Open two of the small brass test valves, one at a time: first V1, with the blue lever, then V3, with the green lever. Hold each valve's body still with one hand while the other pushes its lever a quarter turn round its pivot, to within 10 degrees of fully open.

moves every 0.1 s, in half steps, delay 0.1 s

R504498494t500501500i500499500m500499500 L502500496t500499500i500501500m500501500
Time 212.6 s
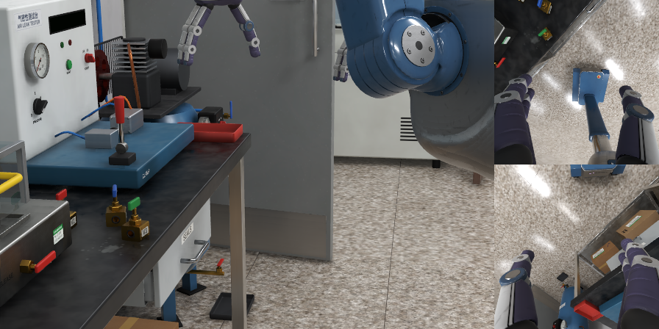C515 R568572713500600500416500445126t500425646i512574647m488574647e614488644 L489549628500600500584500555126t500575645i512426647m488426647e535465559

R494500492494504502500t500512500i500488500m500488500 L496502500500502502500t500488500i500512500m500512500
R487512479486510503500 L486514503500504502500i500512500m500512500
R476528463472520505500t500510499i500490499m500490499 L471530511500508504500t500490500i500511500m500511500
R464542446458528504500t500507499i500490499m500490499 L459544516502510506500t500493500i500511500m500511500
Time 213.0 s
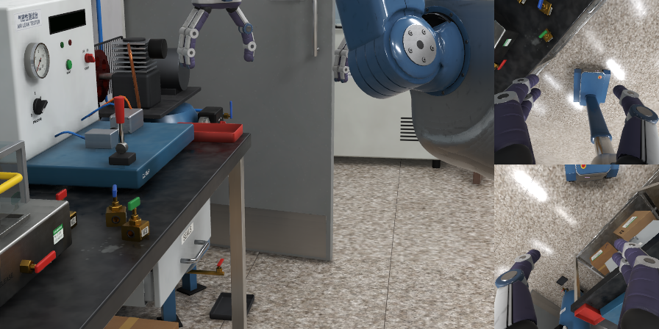C515 R566573711498600493414495450109t500436646i512562647m488562647e613490645 L487551629499600500585501553110t500564646i512437647m488437647e534466560

R459554434446534506500t500506500i500489500m500489500 L449556520502512508500t500494500i500511500m500511500
R458562422438538505500t500506500i500488500m500488500 L443564521500514510500t500494500i500511500m500511500
R462564412436540505500t500506500i500488500m500488500 L441564523499516512500t500494500i500511500m500511500
R466564404436540505500t500507500i500488500m500488500 L441564523501516512500t500493500i500511500m500511500
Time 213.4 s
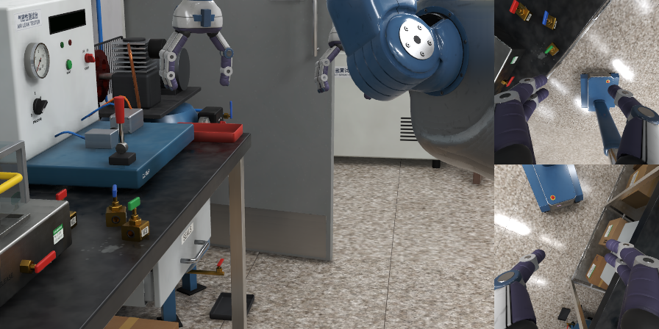C515 R554581702487591462406477477089t500444646i512550647m488550647e608505652 L476563634494600500589505545090t500557646i512450647m488450647e526472566

R467562400434540505500t500508500i500489500m500489500 L439564521501516512500t500492500i500511500m500511500
R466562402436540507500t500509500i500495500m500495500 L439564521501516512500t500491500i500512500m500512500
R462564404436542507500t500509500i500496500m500496500 L439566521501516512500t500491500i500512500m500512500
R458562410434544507500t500509500 L439568521501516512500t500491500i500512500m500512500
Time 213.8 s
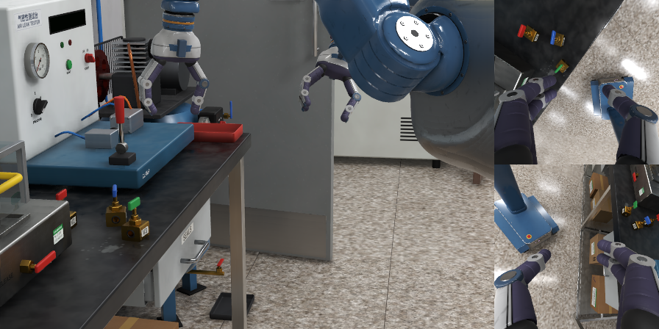C515 R541589689466570437407467514068t500453646i512539647m488539647e606521657 L463577640487599502593512534067t500547646i512463647m488463647e517481573

R456564416434542505500t500501500i500496500m500496500 L439568521501516512500t500492500i500512500m500512500
R454560422438542507500t500513498i500487498m500487498 L439566521501516512500t500489499i500506499m500506499
R452560420438542507500t500506499i500496499m500496499 L439566521501514512500t500488499i500505499m500505499
R452554422440544507500t500518497i500491498m500491498 L445570516500516510500t500488500i500502500m500502500
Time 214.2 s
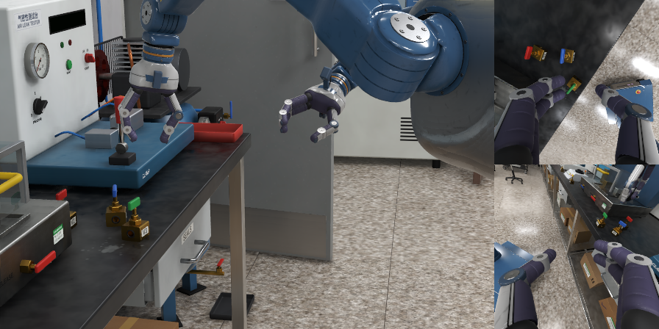C515 R527598678442538428419473552050t500463645i512531646m488531646e604534657 L449591645480598504595519523043t500535646i512475647m488475647e509495580

R454552422442542507500t500497501i500507501m500507501 L454574508498516508500t500497499i500504499m500504499
R455546430448538508500 L462570502498514506500t500487496i500512497m500512497
R465538440456532506500 L470556499498510506500t500495499i500503499m500503499
R476526455468524505500 L484544493498508504500t500485496i500509498m500509498
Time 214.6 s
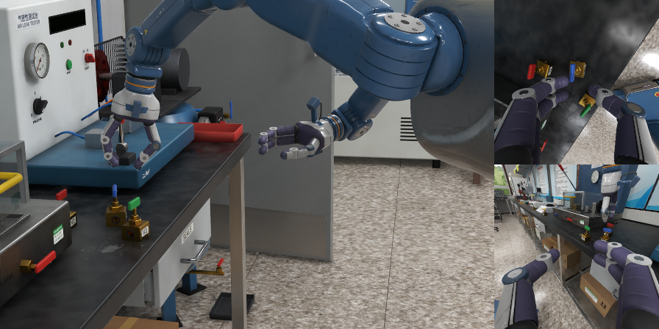C515 R514606667422509438438492578053t500464645i512535646m488535646e600543654 L438605649475597505596524513024t500523644i512483645m488483645e503511585

R489514469480514503500 L501532486t500502502i500494502m500494502
hold
R509500486
L525520471
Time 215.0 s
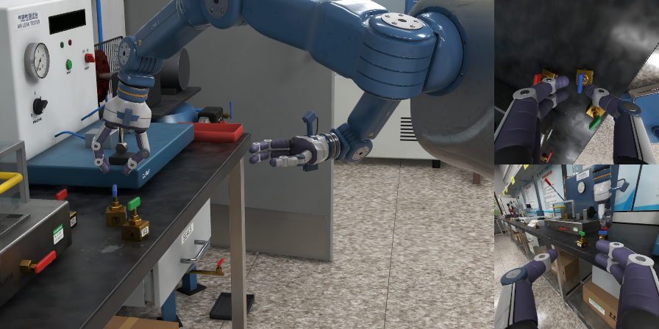C515 R510608664417500445445500583057t500462646i512537646m488537646e597547651 L434608652473596507596527511026t500522645i512479646m488479646e502519587

hold
hold
hold
L525522469
R511498484 L525520469
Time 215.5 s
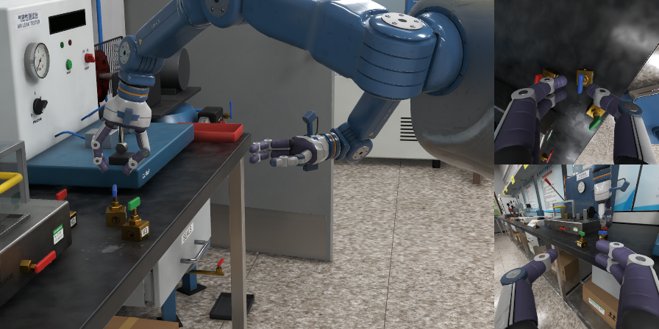C515 R510608664417500445445500583057t500462646i512537646m488537646e597547651 L434607652472596507596527511029t500524645i512478647m488478647e502518587

hold
hold
hold
L524524467t500499500i500501500m500501500
L522534463492500496500t500496500i500505500m500505500
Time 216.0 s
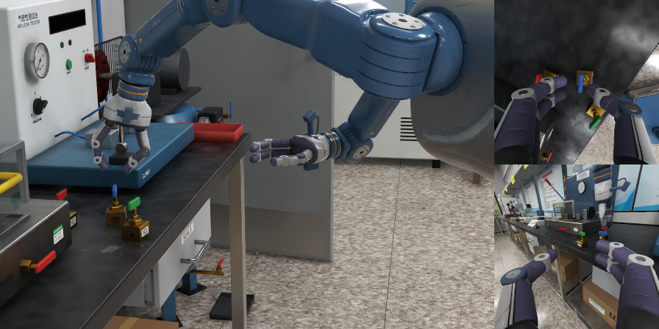C515 R511608664417500445445500583057t500462646i512537646m488537646e597546651 L434607652472596507596527511029t500524645i512478647m488478647e502518587

L518546459
L518564457t500496500i500505500m500505500
L520572459t500496500i500505500m500505500
L524570463t500496500i500505500m500505500
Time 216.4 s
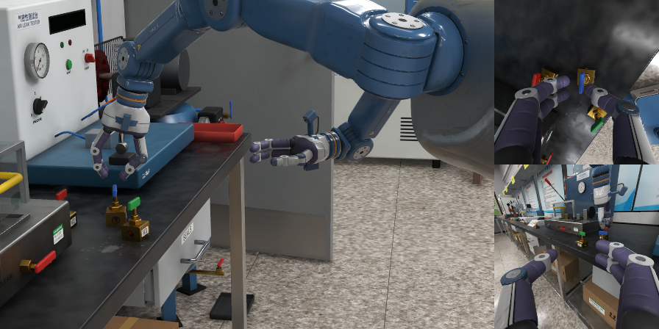C515 R511608664417500445445500583057t500462646i512537646m488537646e597546651 L433611650472596507596527511020t500520645i512482647m488482647e501521587

L526556467t500496500i500505500m500505500
L525540469t500496500i500505500m500505500
Lt500496500i500505500m500505500
Lt500501500i500505500m500505500
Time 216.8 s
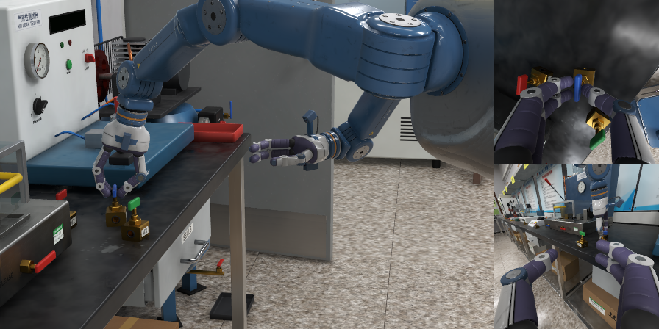C515 R511608664417500445445500583057t500462646i512537646m488537646e597546651 L433619650472596507596527511010t500515645i512488647m488488647e500526587

Lt500501500i500505500m500505500
Li500501500m500505500
Lt500487495i500509496m500509496
Lt500475487i500518490m500517490
Lt500467480i500525485m500524485
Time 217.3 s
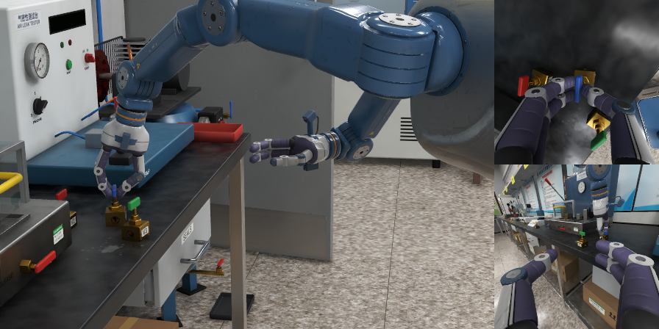C515 R511608664417500445445500583057t500462646i512537646m488537646e597546651 L433619650472596507596527511004t500514645i512492647m488493647e500526587

Lt500469481
Li500525486m500524486
L528518465
hold
hold
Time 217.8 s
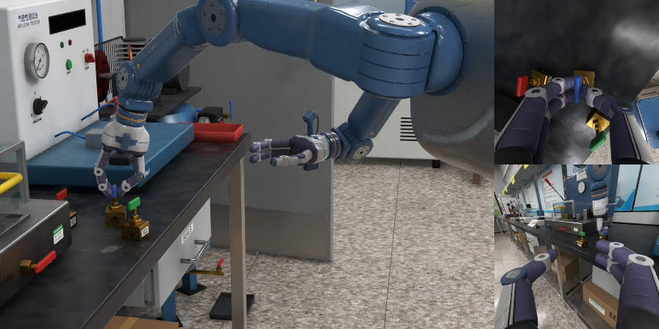C515 R511608664417500445445500583057t500462646i512537646m488537646e597546651 L433619650472596507596527511002t500512644i512493646m488493646e500526587

hold
L525500469494500496500
L527476471494502496500
L539448478496510496500
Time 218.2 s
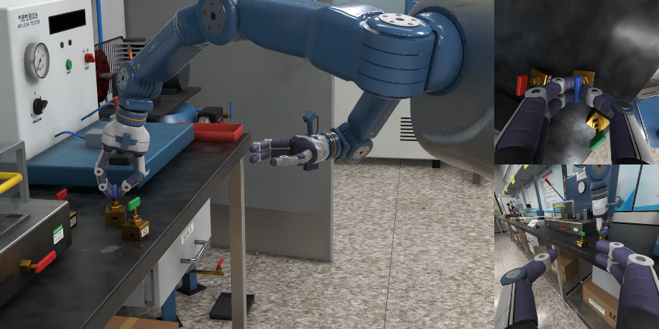C515 R511608664417500445445500583057t500462646i512537646m488537646e597546651 L433619650472596507596527511002t500512644i512493646m488493646e500525587

R511500486 L557436483498520494500
L581434490500534492500
L602450493499546488500
L616470495499554486500
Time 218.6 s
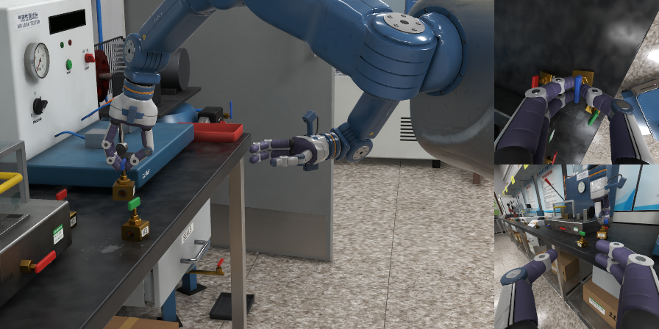C515 R511608664417500445445500583057t500462646i512537646m488537646e597546651 L440604651475596513597526498002t500512644i512493646m488494646e503508584

L618478497499556484500
L616478503501556486500
L614472507503558486500
L616472507503558484500
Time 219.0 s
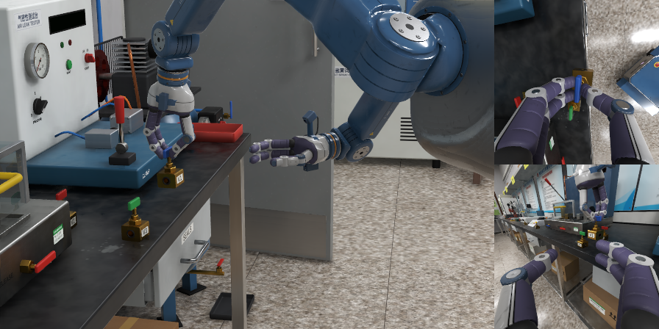C515 R511608664417500445445500583057t500462646i512537646m488537646e597546651 L463599652490598519591517462002t500512644i512493646m488494646e511494582

L616472507501556484500
L606476507501552486500
L594480506503548486500
L574482505503538488500
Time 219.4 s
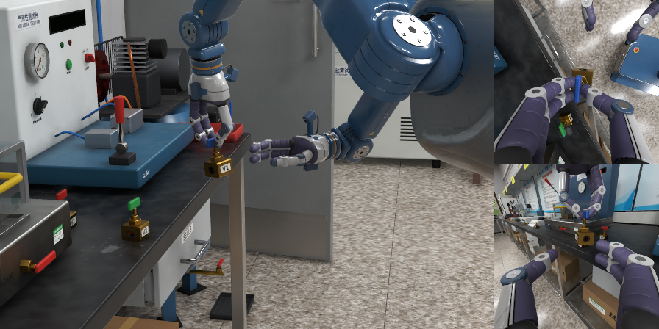C515 R511608664417500445445500583057t500462646i512537646m488537646e597546651 L486595653506598520571510430002t500512644i512493646m488494646e521488583

L554486502502526490500
L530490499500514494500
hold
hold
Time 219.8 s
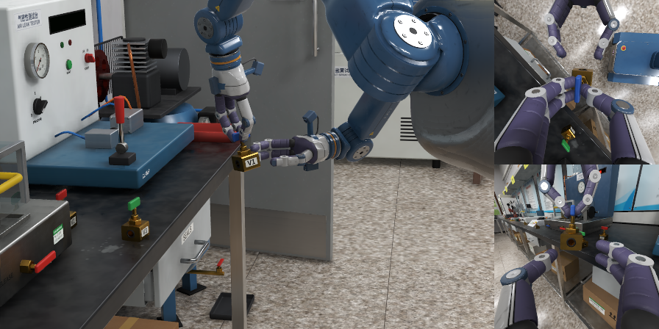C515 R511608664417500445445500583057t500462646i512537646m488537646e597546651 L497593655515597519556507417002t500512644i512493646m488494646e526486584

hold
hold
hold
L506496498
hold
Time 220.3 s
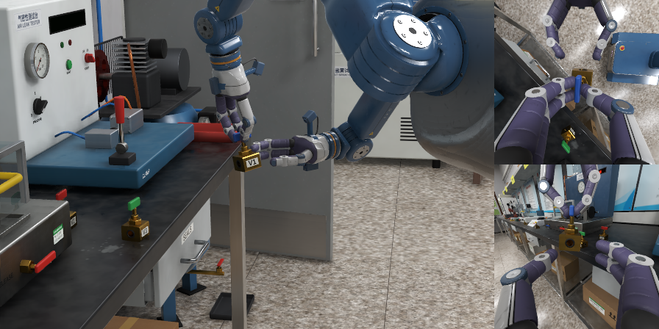C515 R511608664417500445445500583057t500462646i512537646m488537646e597546651 L497593655516597518556507417002t500512644i512493646m488494646e526486584

hold
hold
R499500478494500498500t500505500i500495500m500495500
R489498467492500496500
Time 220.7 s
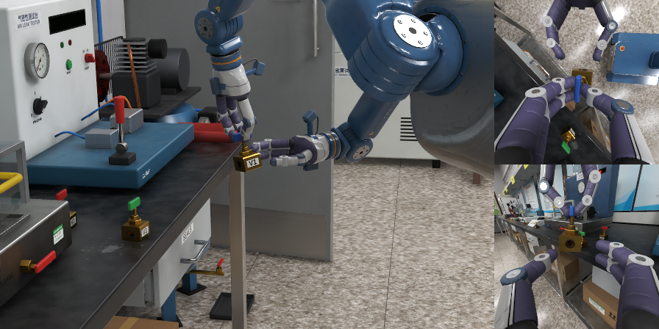C515 R511608664417500445445500583057t500462646i512537646m488537646e597546651 L498593655516597518556507417002t500512644i512493646m488494646e526486584

R478498457488500491500t500505500i500495500m500495500
R474496455488500491500t500505500i500495500m500495500
R476496459488500491500t500505500i500495500m500495500
R483494467490500494500t500499500i500495500m500495500
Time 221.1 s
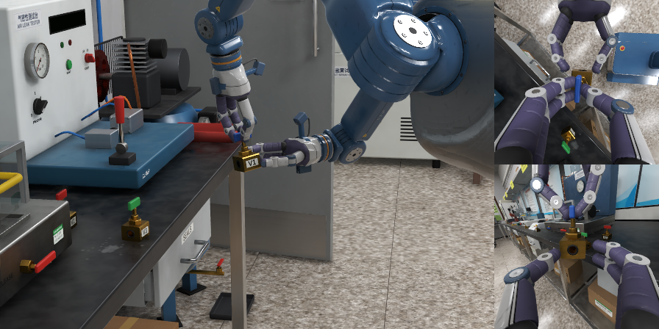C515 R505608659417500445445507583046t500468646i512531647m488531647e593546648 L497593655516597519556507417001t500512644i512493646m488494646e526486584

R495496478t500498500i500495500m500495500
Ri500495500m500495500
R509498488i500495500m500495500
Ri500495500m500495500
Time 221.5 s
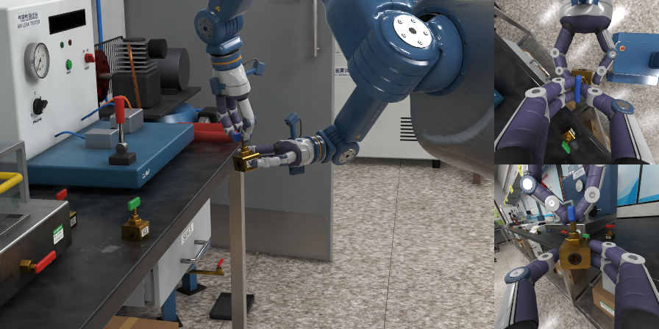C515 R502608656416500445445512583041t500468646i512526647m488526647e591546647 L497593655516597519556507417002t500512644i512493646m488494646e526486584

Ri500499500m500495500
Rt500510498i500493498m500494498
Rt500524492i500484494m500484494
Rt500534485i500475489m500475489
